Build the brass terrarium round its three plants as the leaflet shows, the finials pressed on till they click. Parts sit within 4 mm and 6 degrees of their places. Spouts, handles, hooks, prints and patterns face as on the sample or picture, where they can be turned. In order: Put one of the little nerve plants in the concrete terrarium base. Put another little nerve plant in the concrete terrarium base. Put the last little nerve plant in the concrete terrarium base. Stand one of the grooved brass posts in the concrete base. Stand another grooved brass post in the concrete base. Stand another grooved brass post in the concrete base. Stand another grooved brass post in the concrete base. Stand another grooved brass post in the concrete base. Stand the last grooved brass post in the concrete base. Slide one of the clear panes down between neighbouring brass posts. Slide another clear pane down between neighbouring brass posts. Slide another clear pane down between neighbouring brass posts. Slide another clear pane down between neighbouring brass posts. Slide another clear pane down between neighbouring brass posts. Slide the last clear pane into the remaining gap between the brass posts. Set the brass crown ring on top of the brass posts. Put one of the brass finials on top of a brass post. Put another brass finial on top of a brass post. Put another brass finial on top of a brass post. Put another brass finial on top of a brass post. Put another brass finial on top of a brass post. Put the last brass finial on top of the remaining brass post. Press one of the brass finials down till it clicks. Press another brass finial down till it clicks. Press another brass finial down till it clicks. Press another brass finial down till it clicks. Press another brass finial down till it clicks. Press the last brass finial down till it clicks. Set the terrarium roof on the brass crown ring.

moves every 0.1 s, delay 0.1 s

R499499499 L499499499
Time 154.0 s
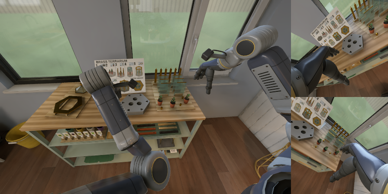C541 R565573351500600500491500600096t515488623i521606624m504606625r487607622l472604602e612567280 L464594340500600500509500400096t515512623i521394624m504394625r487393622l472396602e501592270

hold
L498498500501500500500
L496495503503501500500
L494491506506501500500e493503507
L492487509508501500500e489506510
L490484511509502500500e487506512
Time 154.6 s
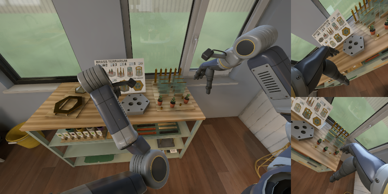C541 R565573351500600500491500600096t515488623i521606624m504606625r487607622l472604602e612567280 L463591343500600506508506400096t515512623i521394624m504394625r487393622l472396602e498594273

L489481513510503501500e486505513
L488478514512504502500e483507514
L488474514514504502500e480508515
L487472514515505503500e477509516
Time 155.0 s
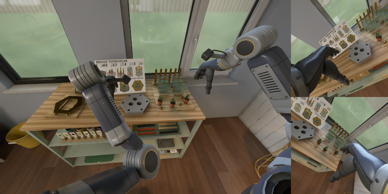C541 R565573351500600500491500600096t515488623i521606624m504606625r487607622l472604602e612567280 L459584349498598519503520402096t515512623i521394624m504394625r487393622l472396602e493595277

L487470513516506504500e474510516
L488468511517508505500e471511516
L491467509518509507500e468511515
L493468507517510508500e465512514
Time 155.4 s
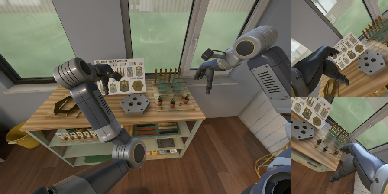C541 R565573351500600500491500600096t515488623i521606624m504606625r487607622l472604602e612567280 L454571356496590542492542410096t515512623i521394624m504394625r487393622l472396602e482599284

L496470504516511509500e462512512
L498473501516512510500e459512509
L501478499515514510500e456513506
L503487497512515511500e454515502
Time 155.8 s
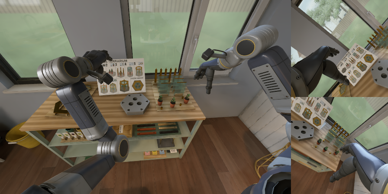C541 R565573351500600500491500600096t515488623i521606624m504606625r487607622l472604602e612567280 L452556359492574566468561428096t515512623i521394624m504394625r487393622l472396602e461605290

L502497495508514512500e452514498
L497508496504513512500e452513494
L490521498500511511500e453514489
L481532500496508511500e454515484
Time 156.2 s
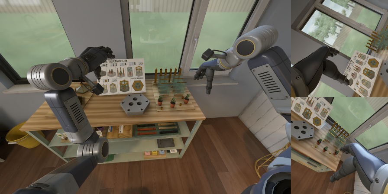C541 R565573351500600500491500600096t515488623i521606624m504606625r487607622l472604602e612567280 L453556359494566575443560443096t515512623i521394624m504394625r487393622l472396602e440611288

L472540501492505510500e456514480
L465547500490503508500e459513476
L460551497488501507500e463513473
L457553494487500505500e467512470
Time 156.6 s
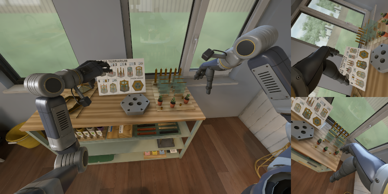C541 R565573351500600500491500600096t515488623i521606624m504606625r487607622l472604602e612567280 L440575359489574567432543441096t515512623i521394624m504394625r487393622l472396602e422617278

L457554489487500503500e471511468
L458553485487500501500e475511466
L461552481487500499500e480510466
L465550478488500497500e484510466
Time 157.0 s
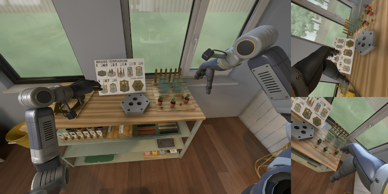C541 R565573351500600500491500600096t515488623i521606624m504606625r487607622l472604602e612567280 L422599353486585551431528434096t515512623i521394624m504394625r487393622l472396602e412622263

L469547475490499496500e488510466
L472543473491499495500e492508467
L476540473491499493500e495507469
L480537473493499492500e498506472
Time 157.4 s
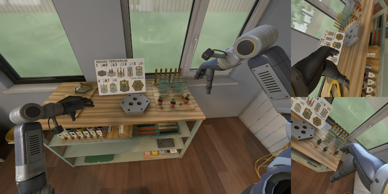C541 R565573351500600500491500600096t515488623i521606624m504606625r487607622l472604602e612567280 L409620342492592538433523429096t515512623i521394624m504394625r487393622l472396602e408627248

L484534474494499492500e500506473
L487530475495499492500e502505476
L490526476496499492500e504505478
L493523478497498492500e505505480
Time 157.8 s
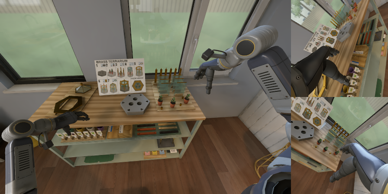C541 R565573351500600500491500600096t515488623i521606624m504606625r487607622l472604602e612567280 L403635331503595530437525426096t515512623i521394624m504394625r487393622l472396602e409629237

L494520481498498492500e505504483
L496517483499498493500e505503486
L497514485499499494500e505502488
L498511487499499495500e505502490
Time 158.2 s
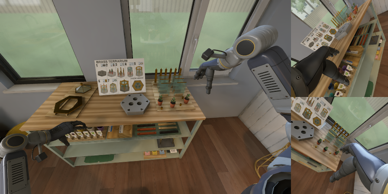C541 R565573351500600500491500600096t515488623i521606624m504606625r487607622l472604602e612567280 L401643323513595528442530424096t515512623i521394624m504394625r487393622l472396602e412631230

L499509489500499495500e504502492
L500507492500499496500e504502493
L500505494500499497500e503501496
L499502496e501500497
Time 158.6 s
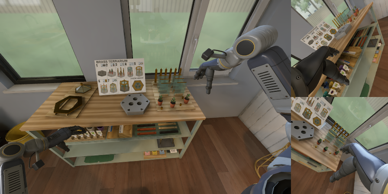C541 R565573351500600500491500600096t515488623i521606624m504606625r487607622l472604602e612567280 L401647319519594528445533423096t515512623i521394624m504394625r487393622l472396602e414632227

L500501497
hold
hold
hold
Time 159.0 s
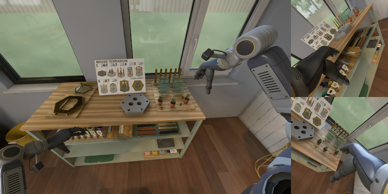C541 R565573351500600500491500600096t515488623i521606624m504606625r487607622l472604602e612567280 L401648319519594528446534423096t515512623i521394624m504394625r487393622l472396602e414632226

hold
hold
L500499499
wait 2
R500498498
R500497498 L500499499
R498495497500498500500
R497496495500495500500
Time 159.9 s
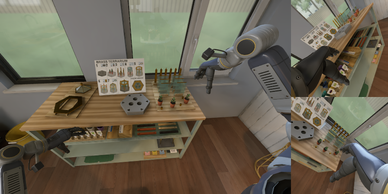C541 R565572351500600500491500600096t515488623i521606624m504606625r487607622l472604602e612567280 L401648319519594528446534423096t515512623i521394624m504394625r487393622l472396602e414632226

R495502491500493500500
R493509488500490500500
R490517486500487500500
R489523484500485500500
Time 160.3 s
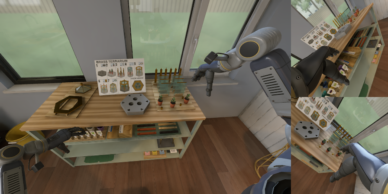C541 R561575346500600500476500597096t515488623i521606624m504606625r487607622l472604602e613572279 L401648319519594528446534423096t515512623i521394624m504394625r487393622l472396602e414632226

R487529482500483500500
R486532481500482500500e501528487
R487534481500481500500e500529485
R487535481500481500500e498532484
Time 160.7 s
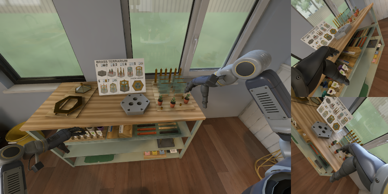C541 R556587340500600500454500589096t515488623i521606624m504606625r487607622l472604602e613581275 L401647319519594528446534423096t515512623i521394624m504394625r487393622l472396602e414632226

R486537481500482501500e495532484
R486538481500482500500
R487538481500482500500
R486538480500481500500
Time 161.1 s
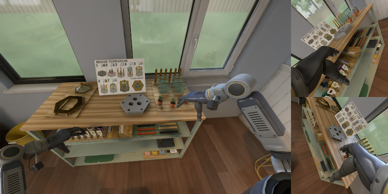C541 R550606331500600500428500570096t515488623i521606624m504606625r487607622l472604602e611598266 L401648319519594528446534423096t515512623i521394624m504394625r487393622l472396602e414632226

R486538480500481500500
R487539481500482500500e491523482
R487540481500482500500e490521482
R487541481500482500500e488521483
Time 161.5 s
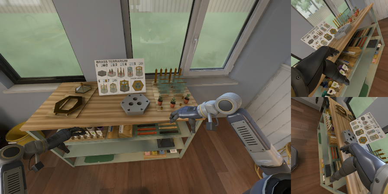C541 R543623323500600500412500547096t515488623i521606624m504606625r487607622l472604602e606609258 L401648319519594528446534423096t515512623i521394624m504394625r487393622l472396602e414632226

R487542482500482500500e488520484
R488541483500483500500e489517486
R490537486500486500500e490513488
R493531489500490500500
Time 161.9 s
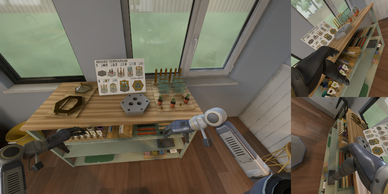C541 R539639316500600500403500526096t515488623i521606624m504606625r487607622l472604602e602615252 L401647319519594528446534423096t515512623i521394624m504394625r487393622l472396602e414632227

R496524492500493500500
R497517495500496500500
R499510498
R500505499
